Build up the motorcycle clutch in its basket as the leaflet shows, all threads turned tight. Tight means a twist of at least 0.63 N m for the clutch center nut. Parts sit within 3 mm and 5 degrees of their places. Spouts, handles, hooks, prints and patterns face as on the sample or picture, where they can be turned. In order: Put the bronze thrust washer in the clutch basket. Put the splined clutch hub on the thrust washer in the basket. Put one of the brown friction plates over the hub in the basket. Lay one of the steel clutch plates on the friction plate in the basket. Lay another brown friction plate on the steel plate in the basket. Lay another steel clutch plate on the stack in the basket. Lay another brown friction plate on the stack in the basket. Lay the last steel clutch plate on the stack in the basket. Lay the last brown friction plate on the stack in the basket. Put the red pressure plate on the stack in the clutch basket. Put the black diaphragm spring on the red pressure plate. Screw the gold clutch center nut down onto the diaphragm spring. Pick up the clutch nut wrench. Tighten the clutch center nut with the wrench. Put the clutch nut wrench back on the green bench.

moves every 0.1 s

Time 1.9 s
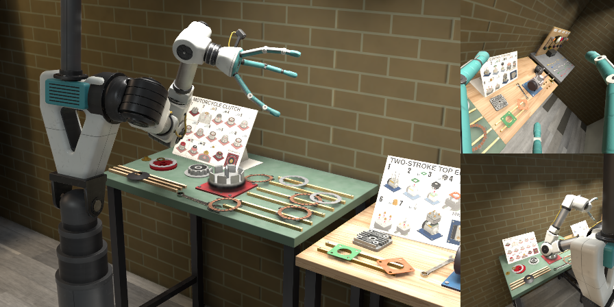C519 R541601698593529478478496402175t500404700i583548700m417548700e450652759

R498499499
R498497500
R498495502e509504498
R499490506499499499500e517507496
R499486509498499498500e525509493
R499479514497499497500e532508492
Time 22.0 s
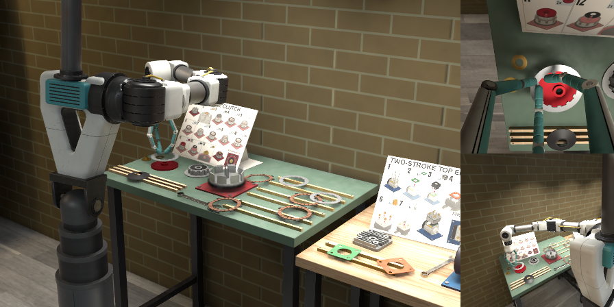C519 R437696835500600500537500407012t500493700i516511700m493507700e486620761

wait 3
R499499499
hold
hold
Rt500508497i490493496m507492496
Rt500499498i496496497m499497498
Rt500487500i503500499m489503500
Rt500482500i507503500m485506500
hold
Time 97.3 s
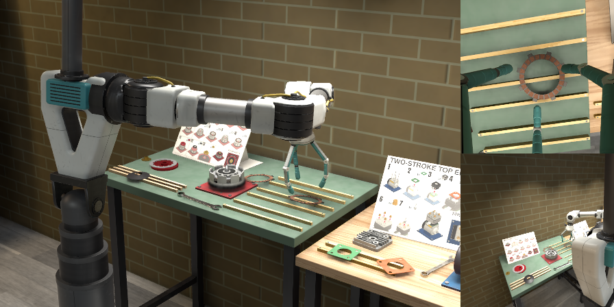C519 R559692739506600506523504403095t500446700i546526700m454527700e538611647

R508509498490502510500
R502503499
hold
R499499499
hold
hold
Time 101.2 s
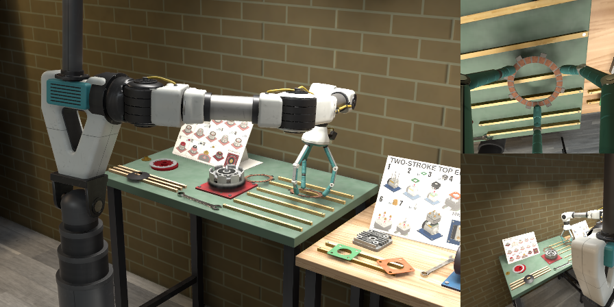C519 R562695738488598485522488403089t500451699i544526700m455526700e542612664

hold
hold
R496492500504500496500
R492485501510499491500
R482473502518497482500
R471464505525495476500
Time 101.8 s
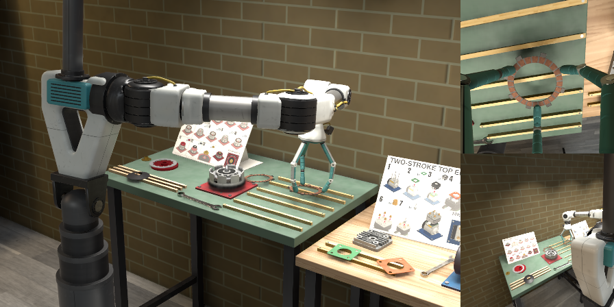C519 R560692739497600494522495403089t500451699i544526700m455526700e540610656

R455458513527492473500
R443458521524490474500
R433466529516488481500
R428476535508487487500
R426487537501486493500e513494547
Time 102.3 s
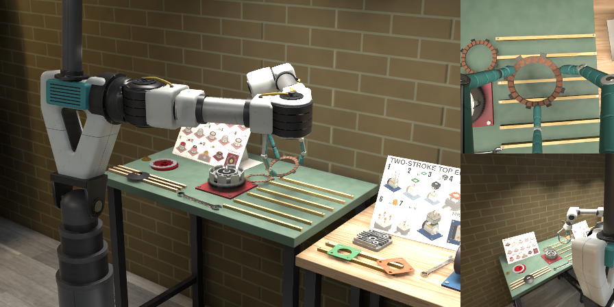C519 R540676750528593526537515408089t500451699i544526700m455526700e537608644

R425495538497486496500
R428499538493486500500
R431502537490487504500
R440505535485488510500
R450508531482490515500e498500569
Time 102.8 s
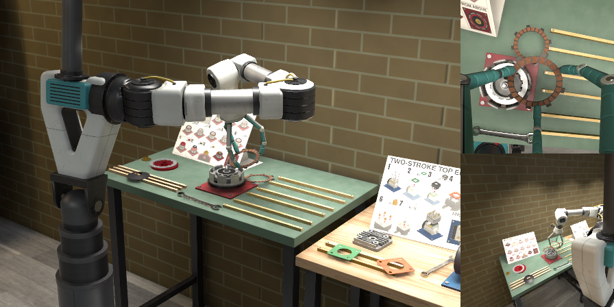C519 R510676765522595521555506416089t500451699i544526700m455526700e542606675

R464511523481492518500
R476513516484495517500
R487516509489497513500
R494518504493499508500
R498517501
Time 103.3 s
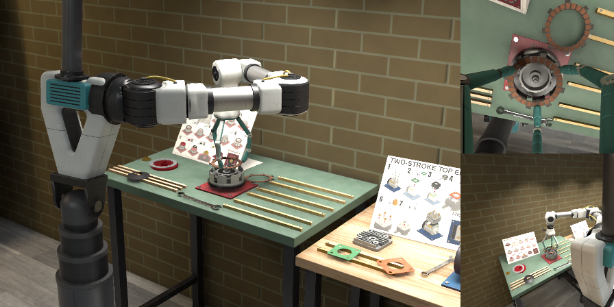C519 R499683771500600501560500420089t500451699i544526700m455526700e540609692

R499514499
hold
R499503499501500499500
hold
hold
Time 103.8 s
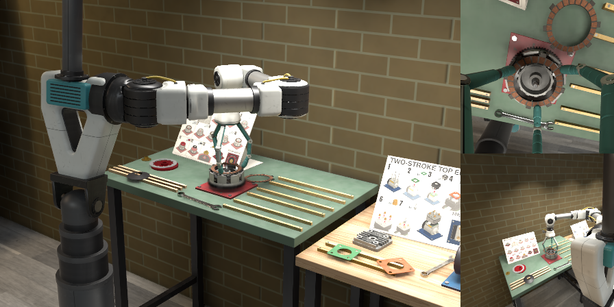C519 R499687771500600500560500420089t500451699i544526700m455526700e540610692

hold
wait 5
R499500499500499500500
R499502499
R499504499
R499504499
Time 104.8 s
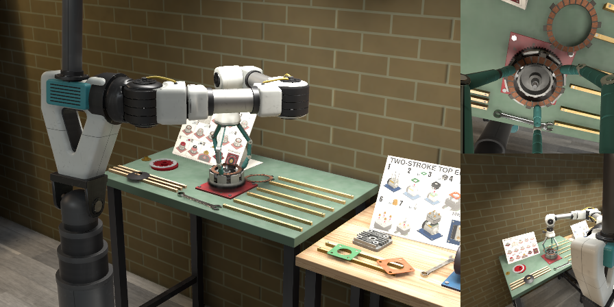C519 R499688770500600500561500421089t500451699i544526700m455526700e540611692

hold
hold
Rt500508499i488493499m512493499
Rt500501500i496497500m505497500
Rt500497500i501500500m499500500
Rt500496500i502501500
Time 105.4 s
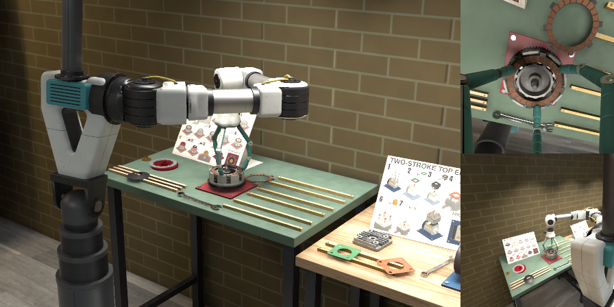C519 R499689770500600500561500421089t500449699i544525700m455525700e540611692

R498499500m499501500
Rt500499500i501501500
hold
Rt500499500
Rt500498500
hold
Rm498501500
hold
Rt500497501
hold
R499496500
R499492500m498501500
R498485500501500499500t500502500i497498500m503498500
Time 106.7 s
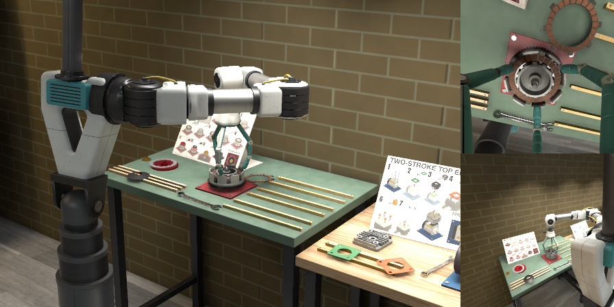C519 R499688771500600500561500421094t500446700i546526700m454527700e540611692

R497479500504500499500t500509499i491495499m510494499
R492478503510499498500t500513498i486492498m516491498
R485481508518498496500t500498499i502501500m498501500
R474484517523497495500t500493500
R462486528526496494500e500497500
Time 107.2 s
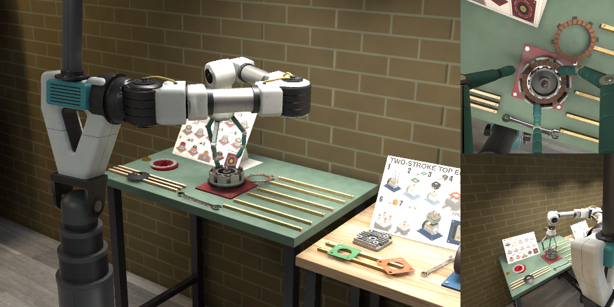C519 R494680775504598521563514424086t500450699i543524699m458524699e541609688

R451490539523494494500i503502500e495498526
R442495548518493494500m499501500e489499551
R437501554511492495500e481502570
R436507557505492496500e472504579
R436512558501492497500e464506581
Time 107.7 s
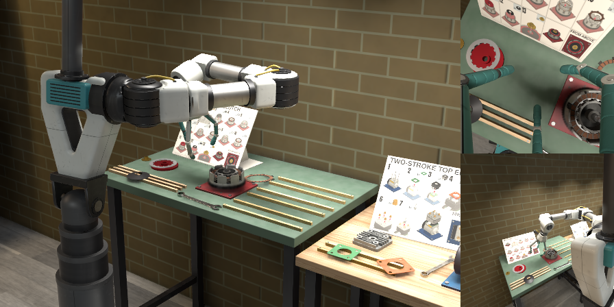C519 R470679798508591540572523434089t500449699i544525699m456525699e535608710

R436517558498493498500
R438521558492493499500
R442524557485493500500
R449526551479493502500
R459527543475495504500
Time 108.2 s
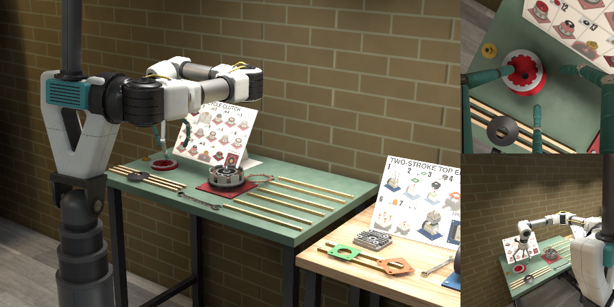C519 R446690820505597523578510439089t500449699i544525699m456525699e512613743

R471523531476496505500
R483518519480498504500
R492510510488499503500
R497505503
hold
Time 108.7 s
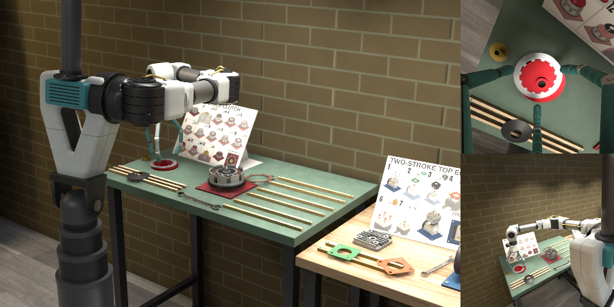C519 R439696826500600500580500440089t500449699i544525699m456525699e495618756

R499499499500500500500
hold
hold
R499503500
R500508501
R500514501
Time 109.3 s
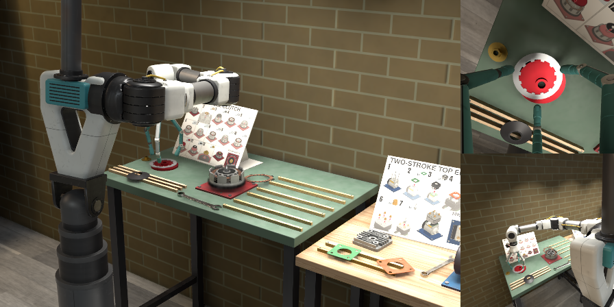C519 R440698826500600500580500440089t500449699i544525699m456525699e495619756

R500516500
R499514499
R499510499500500499500
hold
hold
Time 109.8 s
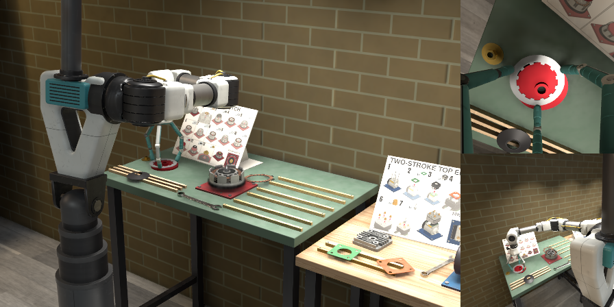C519 R440702826500600500580500440090t500449699i544526699m456526699e494621756

hold
R499501500t500503500i498498500m502498500
Rt500505500i496497500m504497500
Rt500505500
Rt500505500i496497500
Rt500505500i496498500m504497500
Rt500505500i496498500m500500501
Rt500503500m504498500
Rt500507499i490495499m510494499
Rt500511498i485491498m516491498
Rm516490498
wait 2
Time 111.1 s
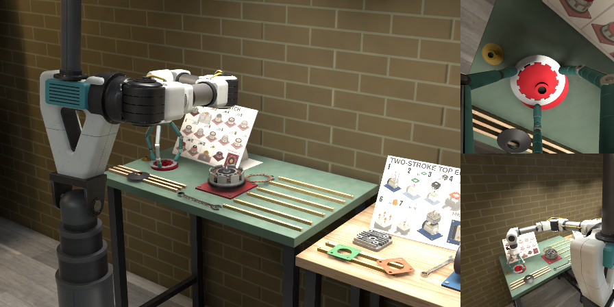C519 R440702826501600500580499440083t500454699i542524699m458525699e494621756

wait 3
R500500500
R500499500
R500497500
R499495499
R499490499
R499485499
R499483500
